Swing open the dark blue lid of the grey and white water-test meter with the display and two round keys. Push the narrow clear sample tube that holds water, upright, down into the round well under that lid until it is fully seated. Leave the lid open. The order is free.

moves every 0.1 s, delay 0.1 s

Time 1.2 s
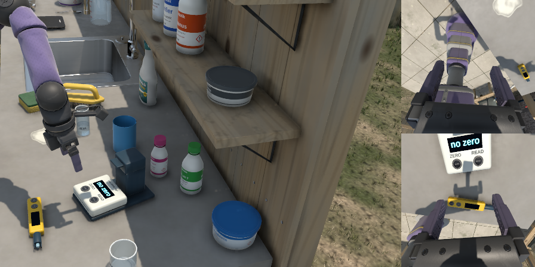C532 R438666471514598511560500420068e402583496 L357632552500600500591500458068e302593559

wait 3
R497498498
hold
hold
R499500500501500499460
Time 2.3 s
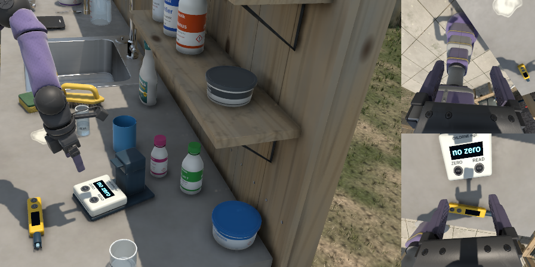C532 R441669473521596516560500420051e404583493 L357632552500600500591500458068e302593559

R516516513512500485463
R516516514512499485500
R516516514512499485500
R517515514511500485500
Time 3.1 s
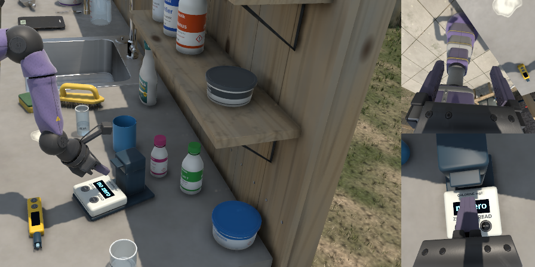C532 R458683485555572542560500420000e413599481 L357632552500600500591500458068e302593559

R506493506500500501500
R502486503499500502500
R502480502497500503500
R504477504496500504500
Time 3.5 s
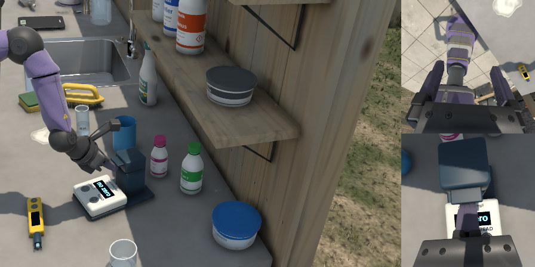C532 R461681488555572542560500420000e412597482 L357632552500600500591500458068e301593559

R508475508496500505500
R512475511495500506500
R516477513495500507500
R519481514495500507500
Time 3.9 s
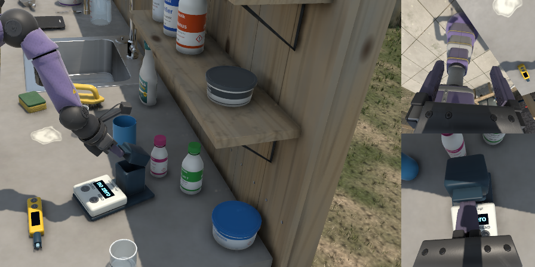C532 R466671491549579537560500420000e409589485 L357632552500600500591500458068e302593559

R520487515494500506500
R520492517494500506500
R517497516495501506500
R514501513496501506500
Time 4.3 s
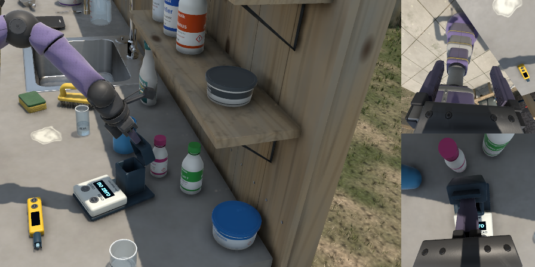C532 R476665498540587530561499421000e409594491 L357632552500600500591500458068e302593559

R510502509498501504500
R505501505499500502500
R500500502500500501500
hold
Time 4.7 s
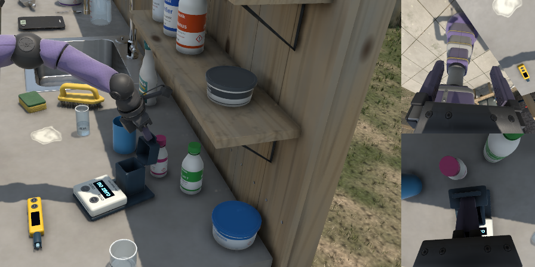C532 R482666502534591526560500420000e411606490 L357632552500600500591500458068e301593559

R496499499500500500500
hold
R496498498
hold
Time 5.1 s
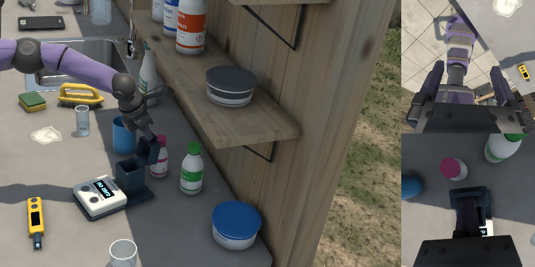C532 R482667503533591525560500420000e411608489 L357632552500600500591500458068e301593559

hold
hold
hold
R488493500
R479488502500500500540
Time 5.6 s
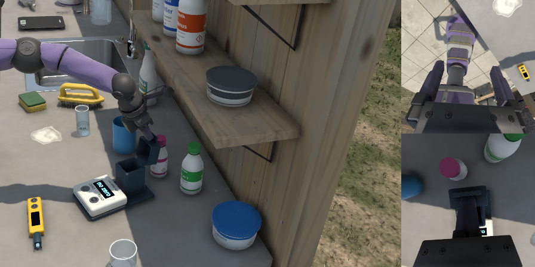C532 R482666503533591525560500420000e411608489 L357632552500600500591500458068e301593559

R468486513499499501540
R460487523498497502540
R457490529498497502540
R457495531498497503536
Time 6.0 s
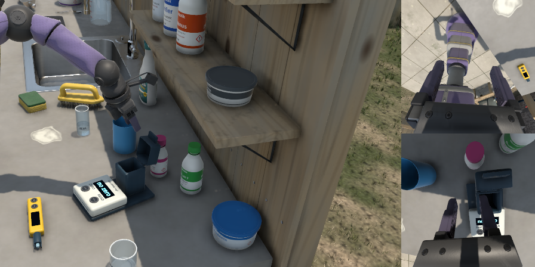C532 R468661510531592525562500422039e404593500 L357632552500600500591500458068e301593559

R458500532498496503500
R459503533498496503500
R459505533497496503500
R460507533497496503500e470510527
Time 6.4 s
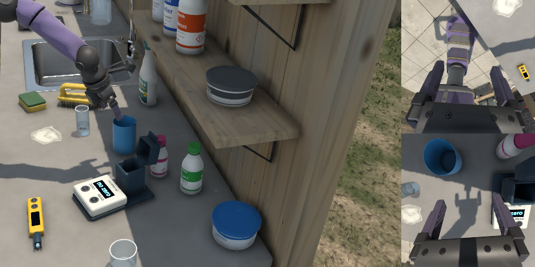C532 R452662525527594523566499425068e392587512 L357632552500600500591500458068e302593559

R460509533498496503500e468517527
R461510534498496503500e467518523
R462511534498497503500e471518518
R463511533498497503500e475515513
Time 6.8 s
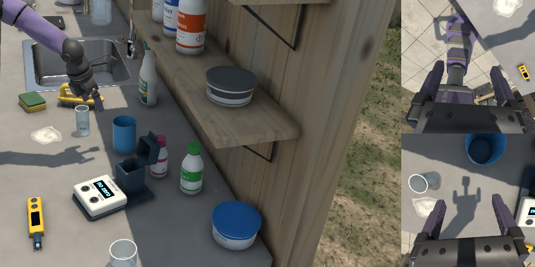C532 R436666541522595521570499429068e378591523 L357632552500600500591500458068e302593559

R464512532499497502500
R466511530499497502500
R472509523e487511505
R481506515e496505502
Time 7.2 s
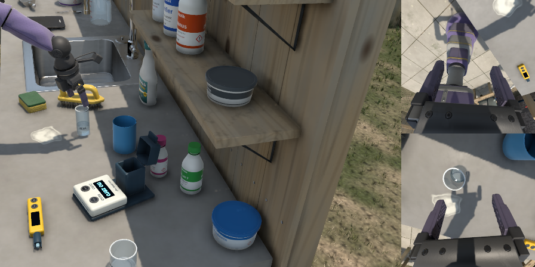C532 R421671555518597519573500432068e367597528 L357632552500600500591500458068e302593559

R490502507e502503501
hold
R499499498
hold
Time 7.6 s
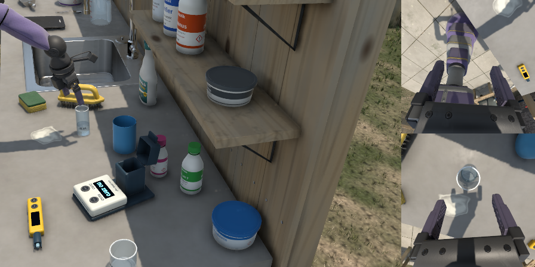C532 R418672558518597519573500432068e365597529 L357632552500600500591500458068e302593559

hold
hold
R499499498
hold
R499499498
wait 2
R503506503
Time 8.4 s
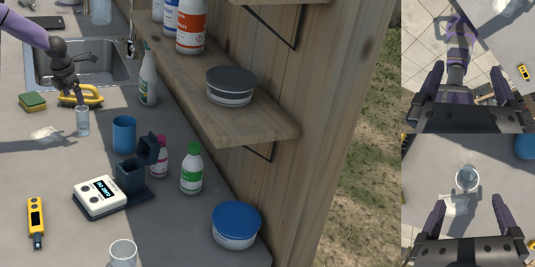C532 R418673558518597519573500432068e366597529 L357632552500600500591500458068e302593559

R507514508
R509520509
R508523508500500500492
R505520505
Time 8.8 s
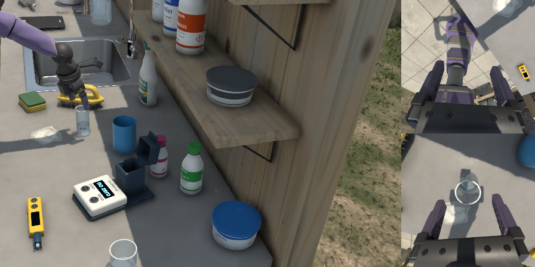C532 R422680562517597519573500432068e370604529 L357632552500600500591500458068e302593559

R501515502
R499508499
hold
hold
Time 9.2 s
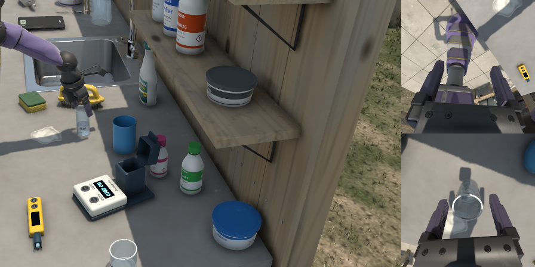C532 R424686563517597519573500432060e373611528 L357632552500600500591500458068e302593559

R498498498500500500478
hold
hold
hold
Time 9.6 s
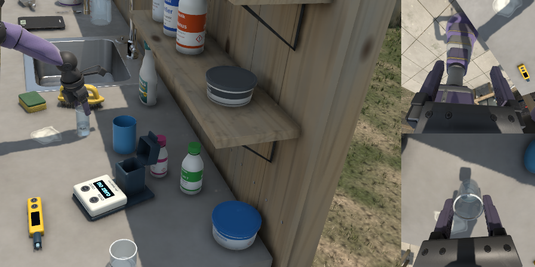C532 R424686563517597519573500432042e374611528 L357632552500600500591500458068e302593559

hold
R498499498500500500495
hold
hold
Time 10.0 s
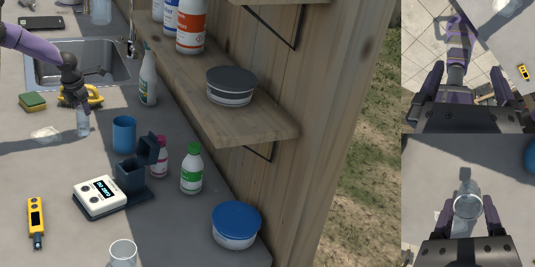C532 R424686563517597518573500432042e374611528 L357632552500600500591500458068e302593559

hold
hold
R497499498
hold
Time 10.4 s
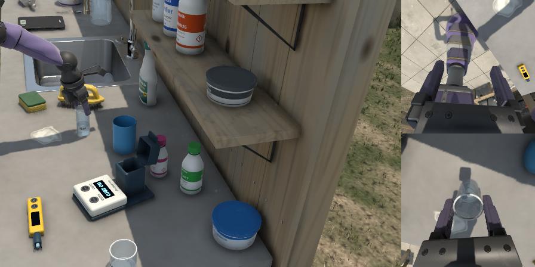C532 R424686563517597518573500432041e374611528 L357632552500600500591500458068e302593559

hold
hold
R499489495
R501478491501501500500
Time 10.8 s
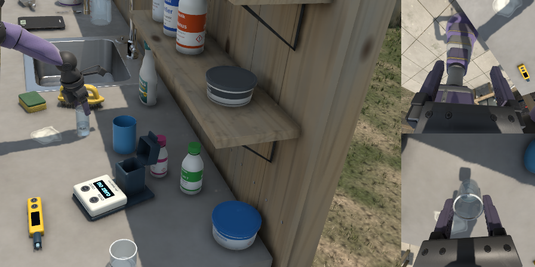C532 R423685563517597518573500432041e373611528 L357632552500600500591500458068e302593559

R507470482501502500500
R513466472500503500500
R518468465499504500500
R521472462499504500500
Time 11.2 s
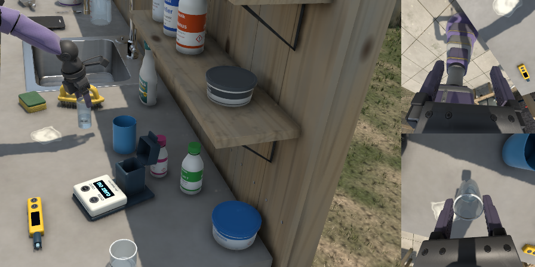C532 R428672554518597519571501429041e373600528 L357632552500600500591500458068e302593559

R523477460500503499500
R524481459500503499500
R525483458500503500500
R526485458500503500500
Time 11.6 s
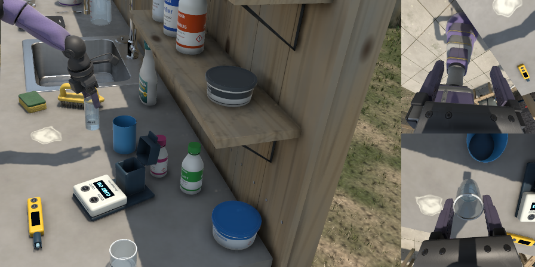C532 R438663537519597518567500426041e378591523 L357632552500600500591500458068e302593559

R526488458499503499500
R527491458499503499500
R528493459500503500500
R529495460500503500500
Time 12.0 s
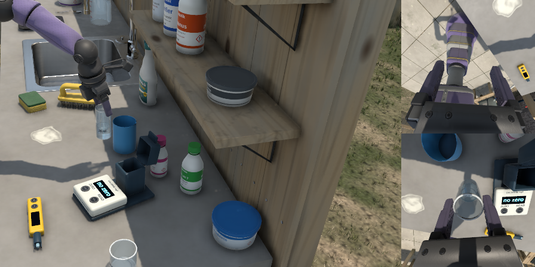C532 R450659519519597517564500423041e388588516 L357632552500600500591500458068e302593559

R528498462
R527500464500502499500
R525502468500502499500
R522503473
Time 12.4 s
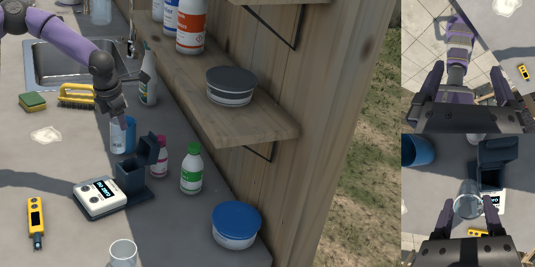C532 R463659502520597516561501421041e400591505 L357632552500600500591500458068e302593559

R518503479500501499500
R513502485
R505501492
hold
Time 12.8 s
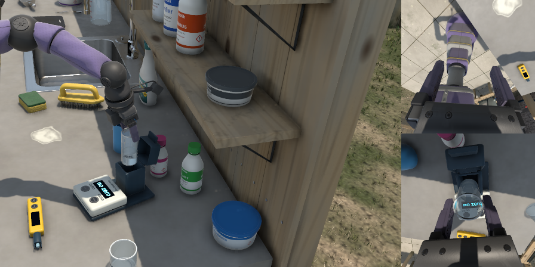C532 R471660494520597516561500421041e407597496 L357632552500600500591500458068e301593559

hold
hold
hold
R498499499
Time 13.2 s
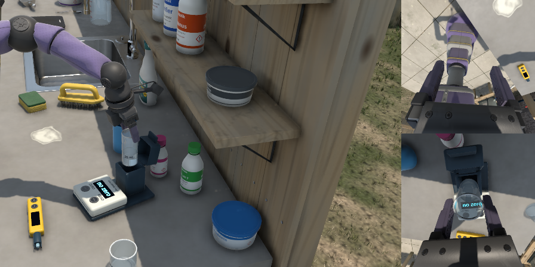C532 R471660494521597516561500420041e408597496 L357632552500600500591500458068e301593559

R498501499499500500500
R497505500
R497508501499500500500
R498509500
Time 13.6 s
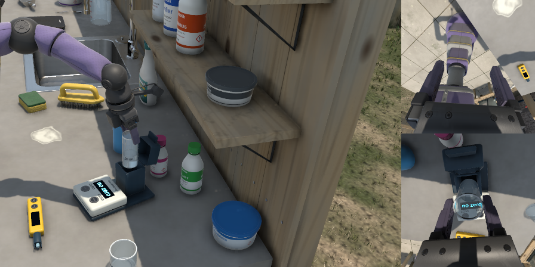C532 R471662494520597515561499420041e408599496 L357632552500600500591500458068e301593559

R498513499
R497520499
R497525499
R497527499
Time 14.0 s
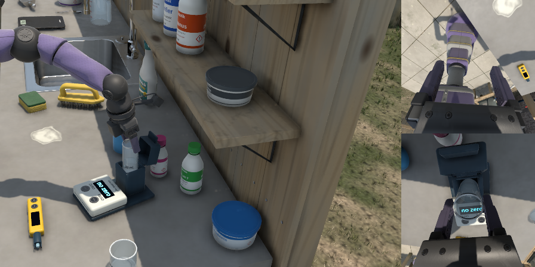C532 R471670495520597514561499420041e409603495 L357632552500600500591500458068e301593559

R497523499
R497516498
R496510499
R496507499
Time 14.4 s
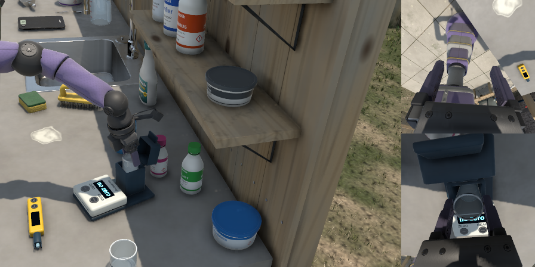C532 R471680494520597514561499420041e410611493 L357632552500600500591500458068e301593559

R497504499
hold
hold
hold
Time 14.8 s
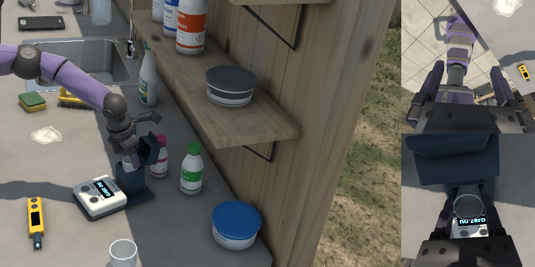C532 R471682495521597514561499420041e410613493 L357632552500600500591500458068e302593559

R498499499500500500500
hold
hold
hold
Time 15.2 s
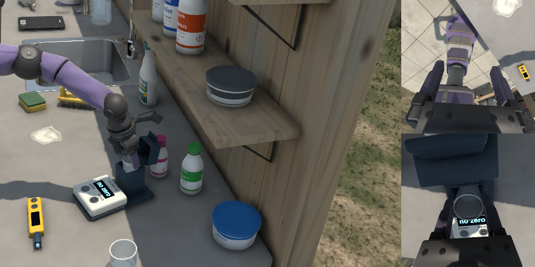C532 R471682495520597514560499420041e410613493 L357632552500600500591500458068e302593559

R497498499
hold
hold
hold
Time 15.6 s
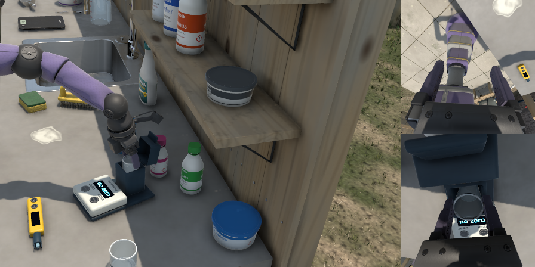C532 R471682495520597514561499420041e410613493 L357632552500600500591500458068e302593559

hold
R497498499500500500516
hold
hold
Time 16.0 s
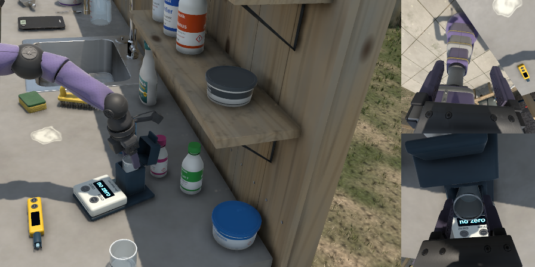C532 R471682495520597514561499420045e410613493 L357632552500600500591500458068e301593559

hold
R496494499
R496486498
R494476497
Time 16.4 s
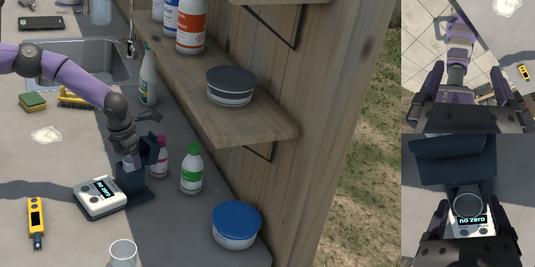C532 R471680494520597514561499420057e410612493 L357632552500600500591500458068e301593559

R489465494
R483462489500500500511
R476466483
R475475481
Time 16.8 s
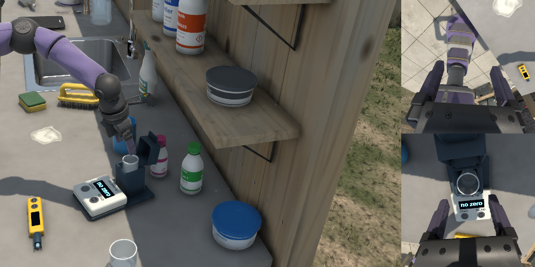C532 R467666491520597514561499420061e407599497 L357632552500600500591500458068e301593559

R480484485
R488491491
R494496496
hold
